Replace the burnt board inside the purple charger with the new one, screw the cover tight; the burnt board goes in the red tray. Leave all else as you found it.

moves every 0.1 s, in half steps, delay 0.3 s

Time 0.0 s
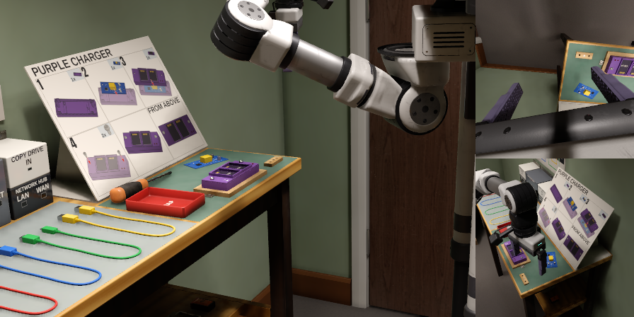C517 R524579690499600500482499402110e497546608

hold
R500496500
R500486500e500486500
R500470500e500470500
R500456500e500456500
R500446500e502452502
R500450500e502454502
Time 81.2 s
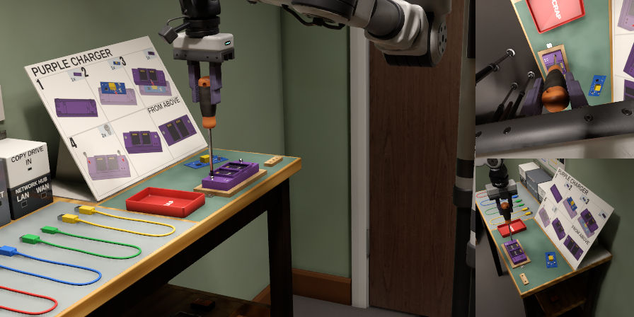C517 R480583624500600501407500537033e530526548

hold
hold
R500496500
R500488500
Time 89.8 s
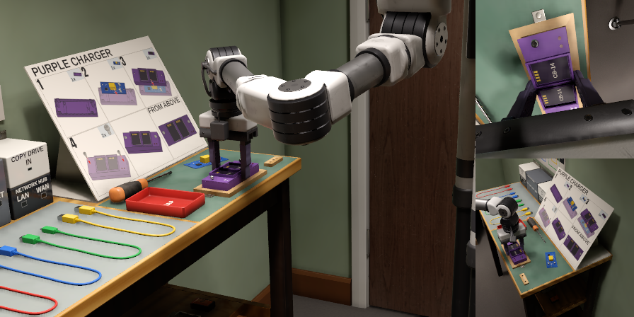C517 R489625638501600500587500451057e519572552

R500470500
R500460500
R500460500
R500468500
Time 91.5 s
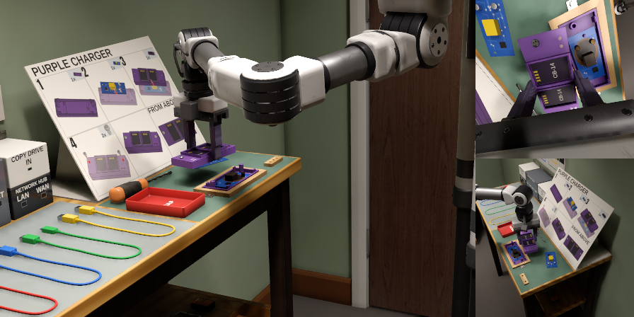C517 R472618648501600500574499433057e505567566

R500528500500500500510
R500514500
Re502508500
hold
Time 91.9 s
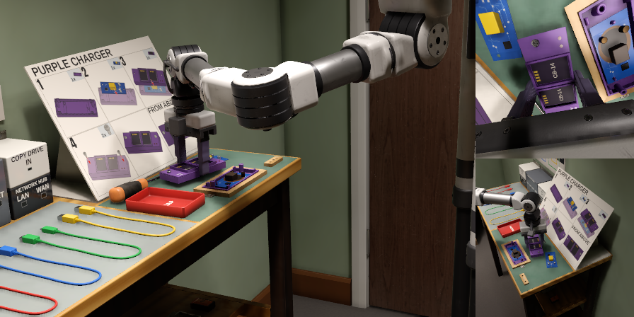C517 R469627650500600500571500430057e505570567

hold
hold
hold
hold
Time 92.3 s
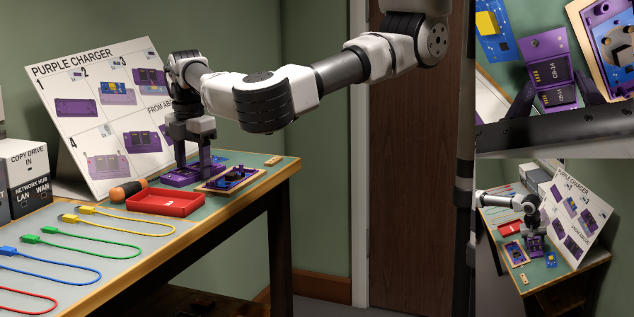C517 R469628650500600500571500430067e505571567

R500482500
R506464497
R524444486500492500500
R549440469500482500460
R573458454500472500500e543492446
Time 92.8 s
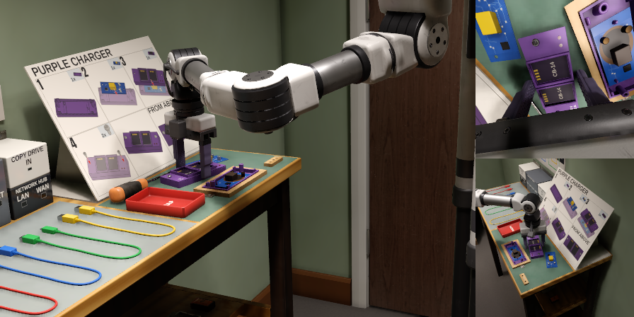C517 R469624650500600500571500430067e505570567

R586484446500466500500e556508439
R572498457500472500500e550512450
R549500469500482498500
R524502486500490498500
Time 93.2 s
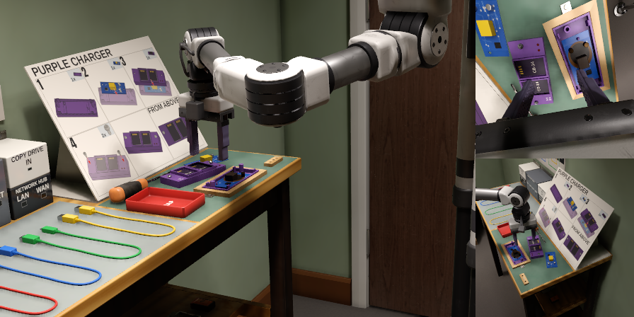C517 R482616642499600500583501444059e513567557

R509502494500496498500
hold
hold
R500514500
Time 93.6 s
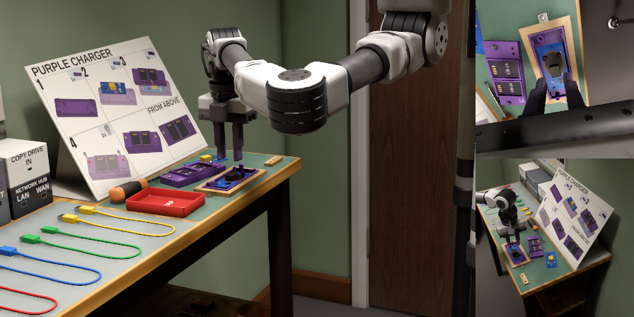C517 R489616637500600500587500451027e518568552

R500528500500498500500
R500536498
R502536498
R500532500
R500526500500500500493
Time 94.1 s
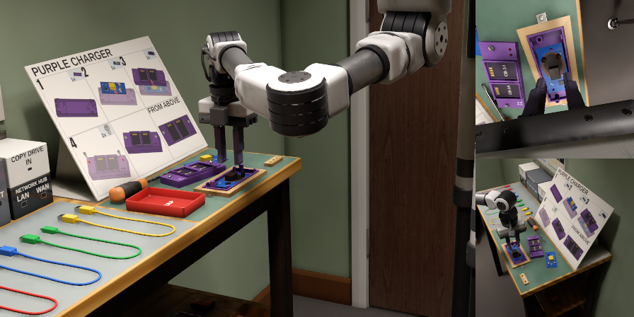C517 R489620637500600500588500452027e518570552

R500516500
hold
hold
R500498500500500500493
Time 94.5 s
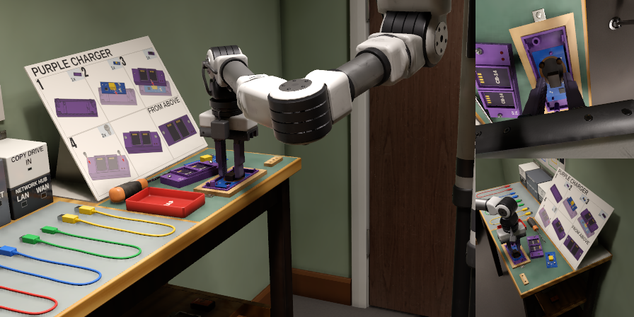C517 R489626637500600500588500452027e519573552

hold
R500500500500500500493
hold
hold
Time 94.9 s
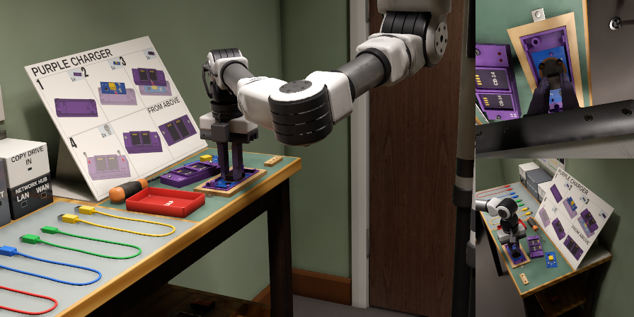C517 R489626637500600500588500452017e519573552

R500496500
R500492500
R500488500
R500482500
R500462498500496500500
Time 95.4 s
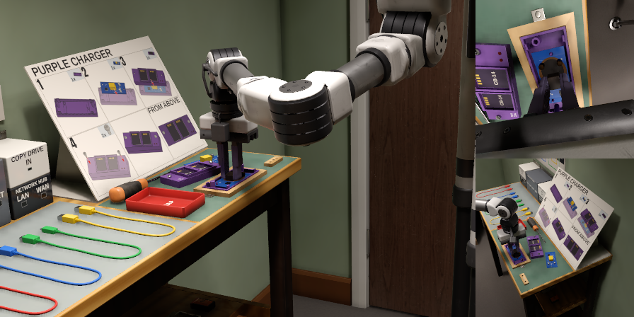C517 R489625637500600500588500452017e519572552

R495444493500488500500e496482501
R480442477500458500500e503466493
R463454462500426498500e511442482
R452472450500406498500
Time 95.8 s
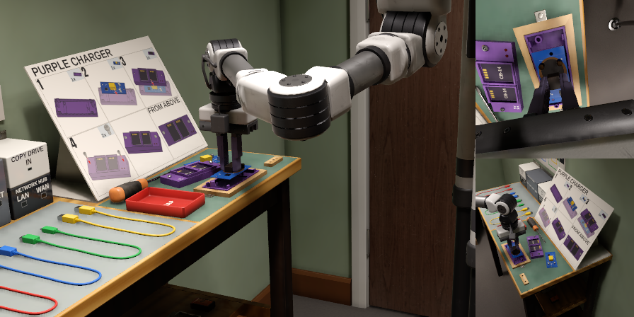C517 R489618637500600500589500455017e519569552

R452490448500402500500
R452500448500402500500
R452500448498402500500
R452500448498400500500
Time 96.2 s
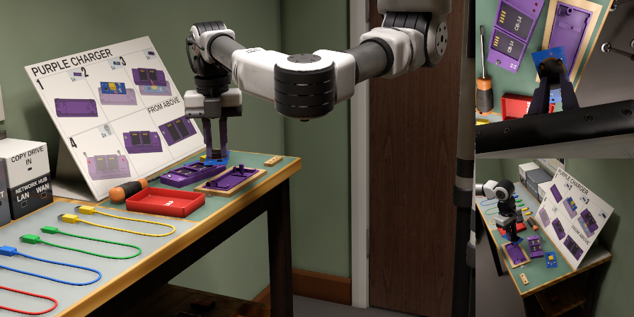C517 R480612628501600500599499514017e522561548

R455500451498404500500e511504492
R462500460500422500500
R472500470500444502500
R485500484498470502500
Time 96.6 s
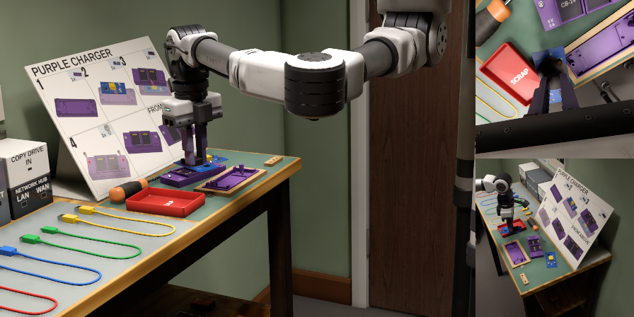C517 R470612617501600500566500575017e525561546

hold
R500500500
R500500500500500500500
R500500498
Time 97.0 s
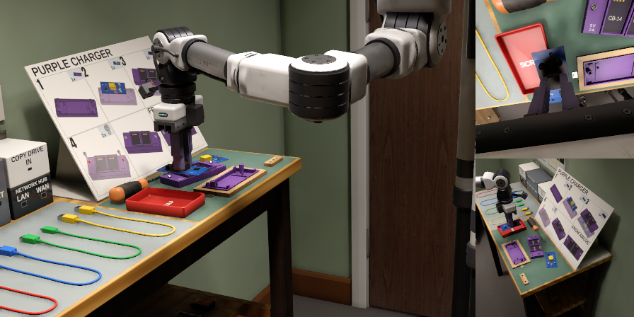C517 R467612613500600500544500590017e526561545

R492506489
R484516478
R473532462502498500500
R468544455500496500500
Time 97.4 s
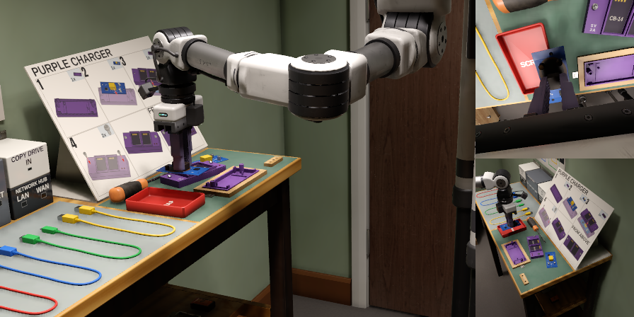C517 R466612612500600500544500590017e526561545

R476552466
R489552486
R498542498
R500528500500500500511
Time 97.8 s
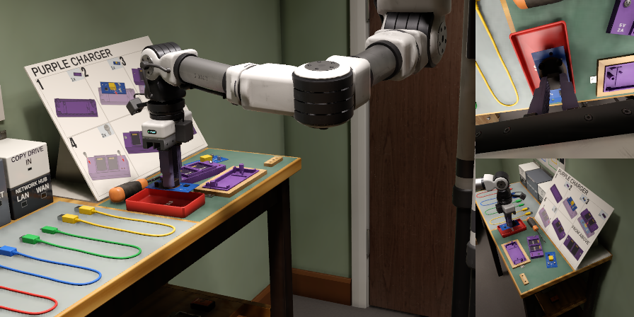C517 R461620605500600500543500590017e527565544

hold
hold
hold
R500496502
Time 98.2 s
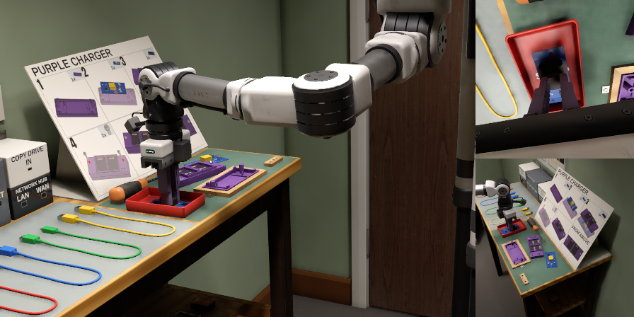C517 R460627605500600500543500590019e528568545

R501472504500498500500
R502450514500494500500
R509448549500478500500e476486514
R518462590500458500500
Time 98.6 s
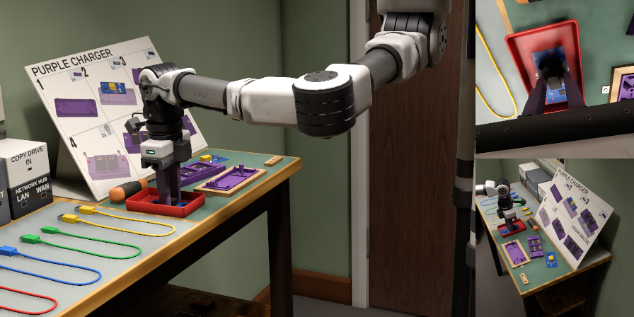C517 R460625605500600500542500591028e527567545

R523482618500448500500
R522494624500444500500
R524500626500442500500
R524500626502442500500e435512570
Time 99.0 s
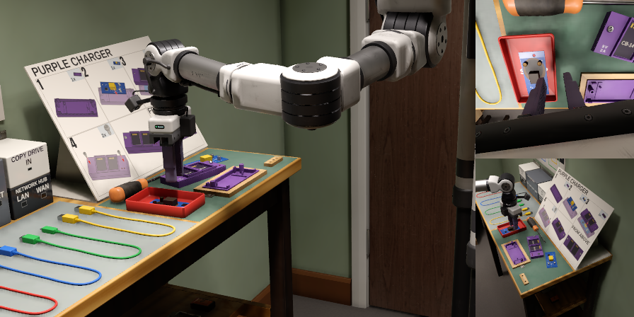C517 R463616621500600500519500598028e520565550

R524500626502442500500e437514578
R524500626500442498500e437512589
R524500626500442498500
R524500622500444500500
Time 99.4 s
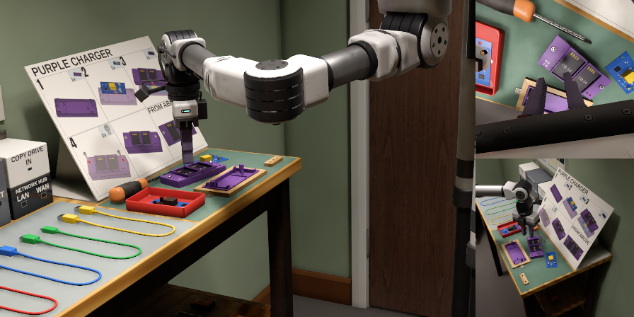C517 R468616646500600500478500597028e506566565

R518500602500454502500
R514500577500466502500
R507500541502480500500
hold
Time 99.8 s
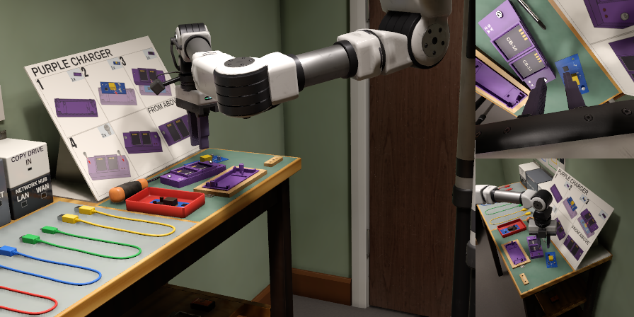C517 R473616671500600500443500582028e495567584

hold
hold
R500514502
R500530502
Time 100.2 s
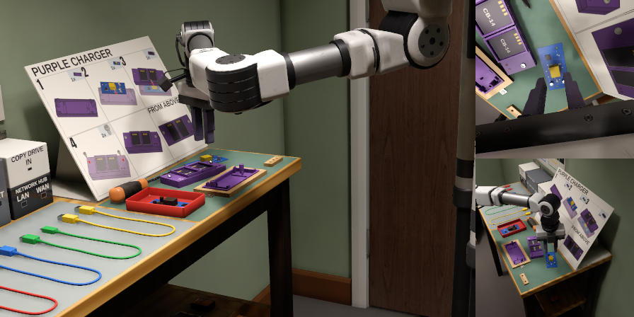C517 R474616676500600500436500577028e493567588

R502540502
R502540500
R500534500
R500528500
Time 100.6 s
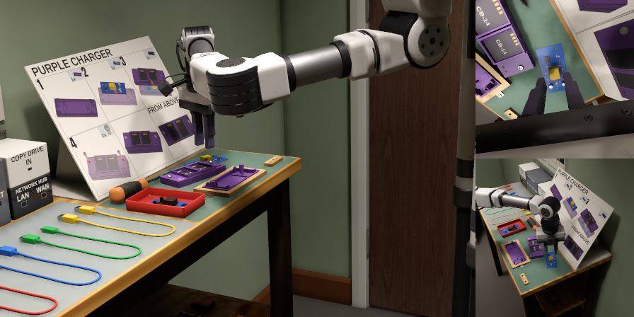C517 R474621676500600500436500577028e494569588

R500516500
hold
hold
R500500500498500500493
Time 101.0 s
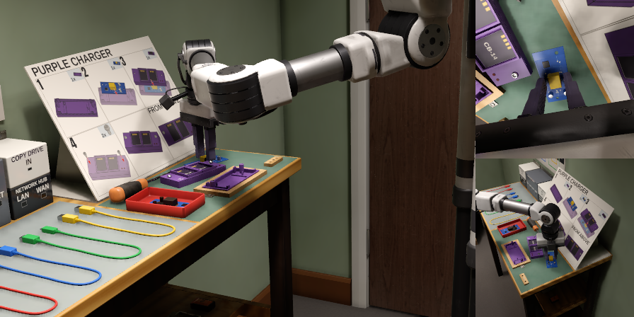C517 R474627676500600501436500577028e494572588

hold
hold
hold
hold
R500500500500500500493
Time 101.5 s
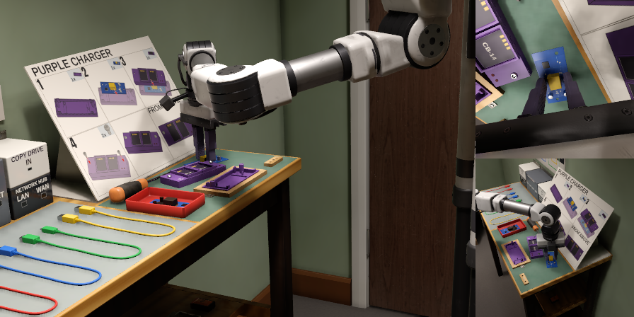C517 R474627677500600500436500577028e494572589

hold
R500500500500500500493
hold
hold
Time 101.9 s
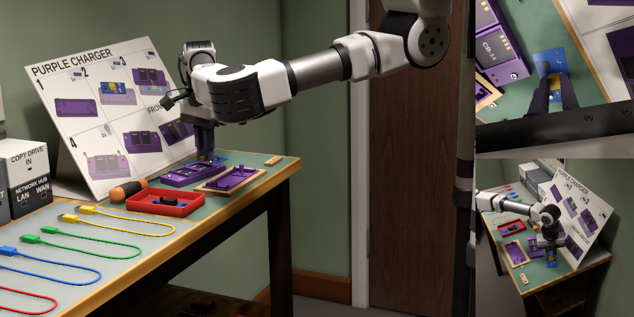C517 R474627676500600500436500577017e494572589

R500496500
R500480500
R503460493
R511446470502492500500
R520446442502484500500
R530466415500478500500e537500422
R533488403498474500500
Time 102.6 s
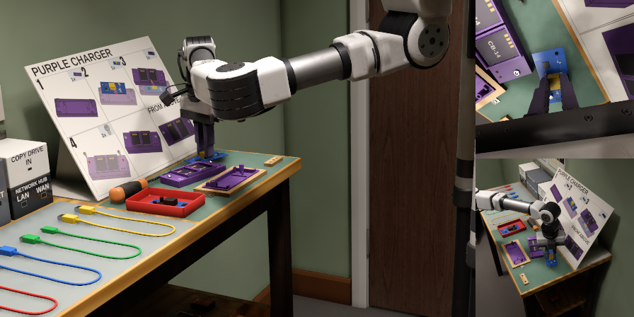C517 R475622675500600500436500577017e494569586

R535500398500472498500
R537500398500472498500
R535502400500472498500
R533504409500474500500e571476420
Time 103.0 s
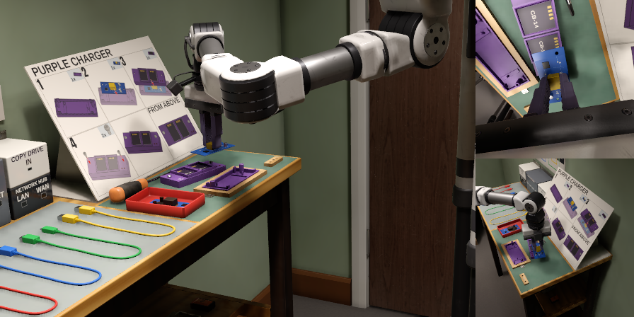C517 R482616655499600500422499563017e504569568

R521516437500484498500e551470444
R510526468498492498500
R505522491
R500508498
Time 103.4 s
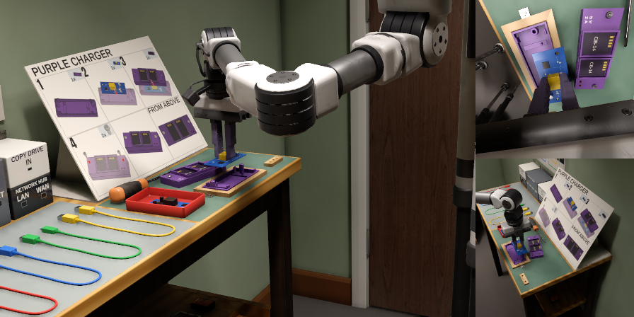C517 R488616638499600501413499549017e518566552

hold
hold
hold
R500506502
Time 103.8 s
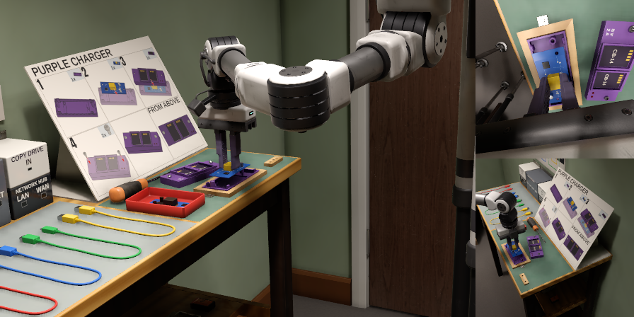C517 R488620636500600500412500548017e519567551

R503510504
R503512504
R501510504500502502500
R500510502
R500512502
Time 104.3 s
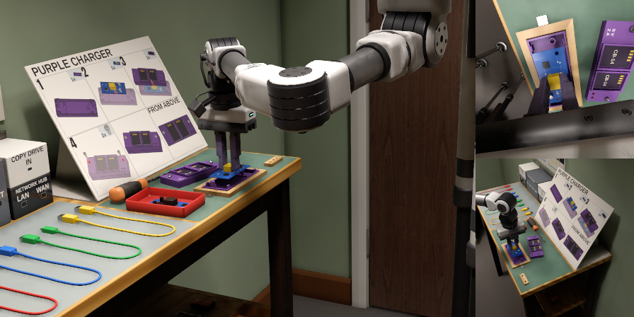C517 R489621637500600500412500548017e518567552

R500512500
R500510500
R500510500
R500510500
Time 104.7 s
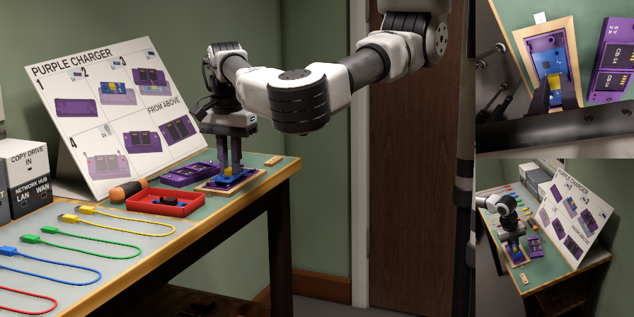C517 R489624637499600500413499549017e518569552

R500510500
hold
R500500500
hold
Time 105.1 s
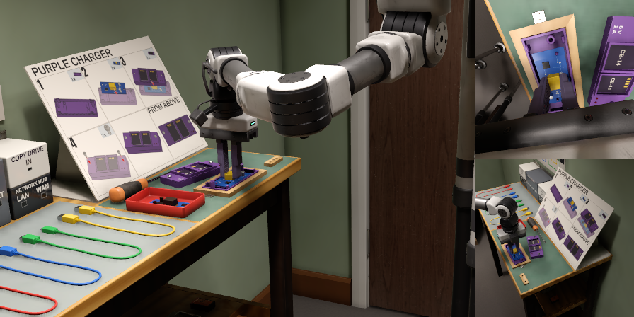C517 R489626637499600500413499549017e519569552

hold
hold
hold
R500500500500500500511
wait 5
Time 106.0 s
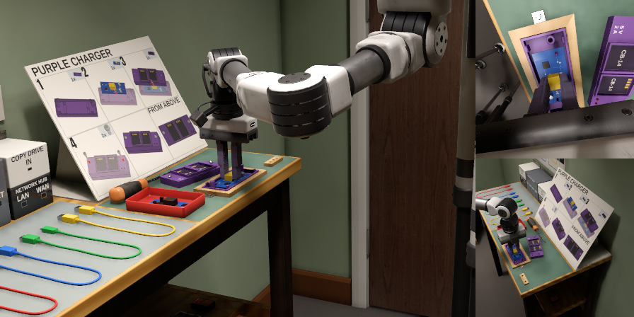C517 R489626637499600500413499549017e519569552

hold
R500486500
R498470500500500500540
R482458515500508500500
R457458534500518500500
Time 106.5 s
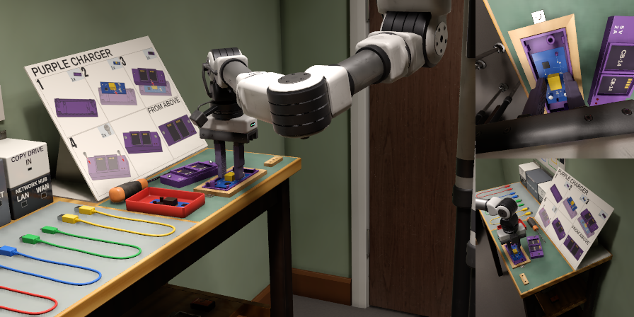C517 R489626637499600500413499549028e519569552

R438472552500526500500
R427490560500530498500
R436500552500526498500
R452502539500520500500
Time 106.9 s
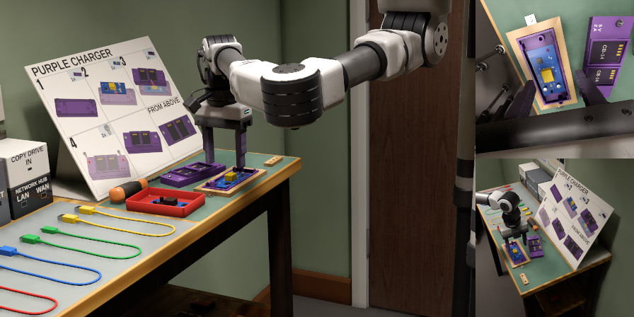C517 R481617643499600500418500558068e511564558

R471500521500512502500
hold
hold
hold
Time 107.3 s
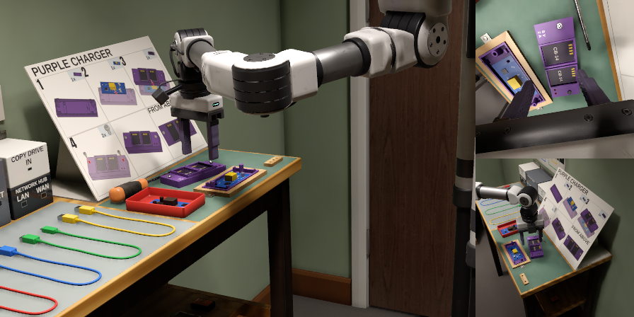C517 R471617651501600500428501569068e503563568

R495516495
R490530492
R490538492
R493538495
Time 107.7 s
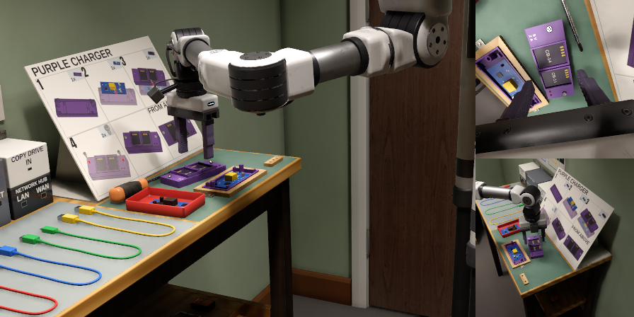C517 R471617652500600500428500570068e503563568

R495536497
R498528498
R500516500
R500506500
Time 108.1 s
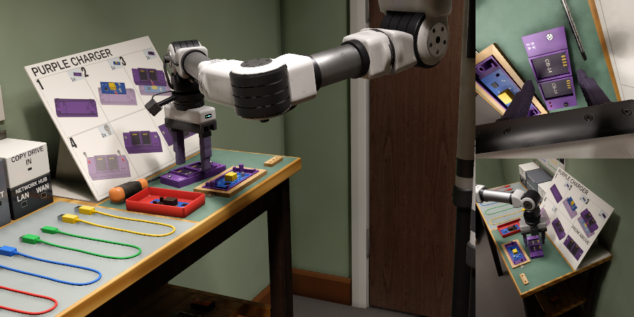C517 R469625650500600500428500570068e504567567

hold
R500500500500500500493
hold
hold
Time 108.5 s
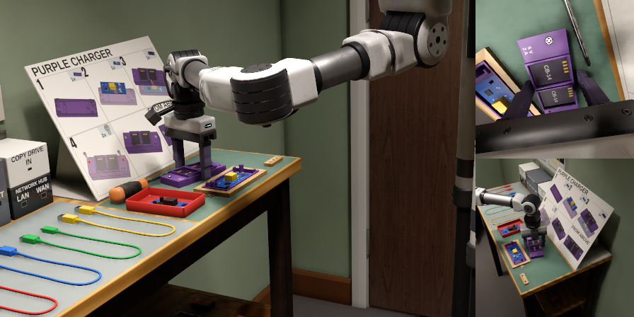C517 R469628650500600500428500570068e504568567

R500500500500500500493
R500500500500500500493
R500500500500500500493
hold
hold
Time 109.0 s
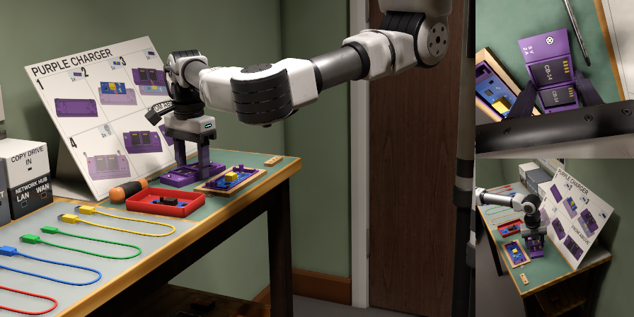C517 R469628650500600500428500570058e504568567

R500496500
R502480500
R506460497500498500500e503490493
R529450481502488500500
R558454463500478500500
R578470449500472500500
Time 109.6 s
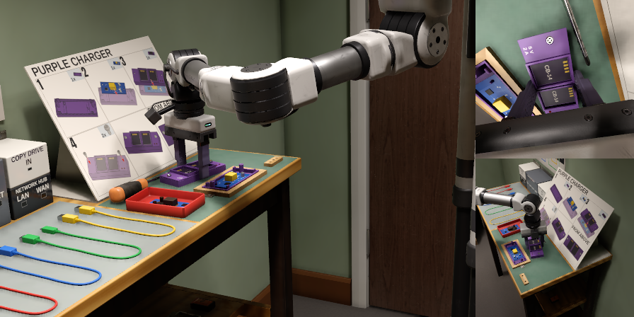C517 R469625650500600500428500570057e504566567

R584490446500470500500
R568508457500474498500
R544516474500484498500
R520512488500492498500
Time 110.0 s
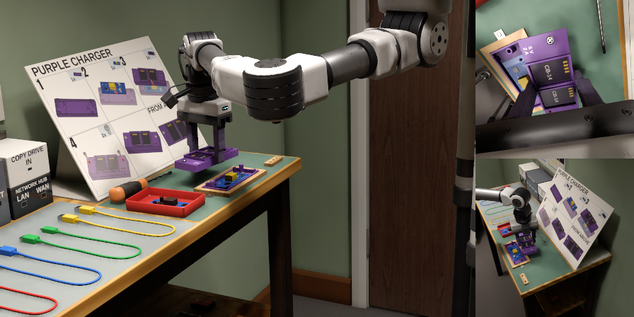C517 R481617642499600501418499558057e514565555

hold
hold
hold
R500502500
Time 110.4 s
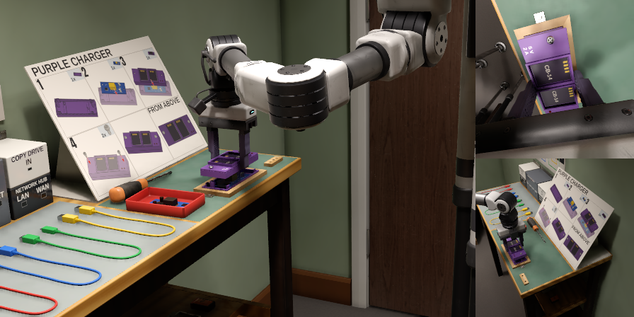C517 R489620637500600501413499549057e518566552

R500508500
R498512498
R498512498
R500512498
R500512500
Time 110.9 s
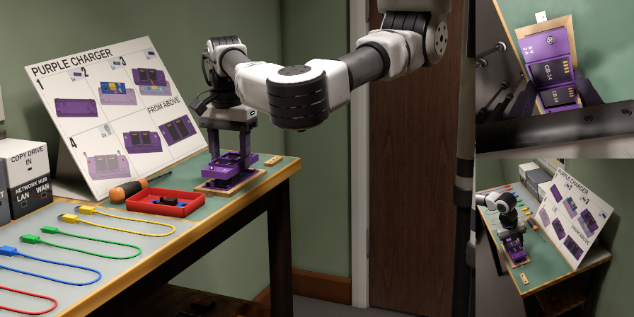C517 R489621637500600500413500549057e518567552

R500512500
R500510500
R500508500
R500508500
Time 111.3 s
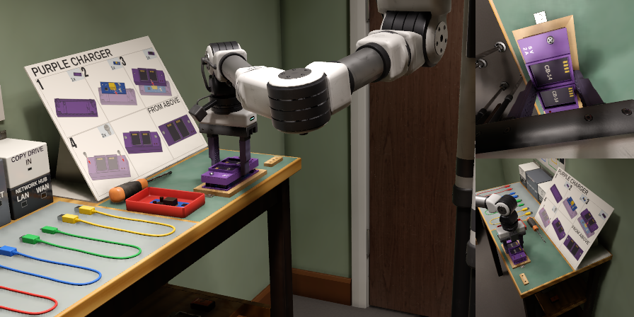C517 R489623637500600500413500549057e519568552

R500508500498500500500
R500506500
R500500500500500500500
hold
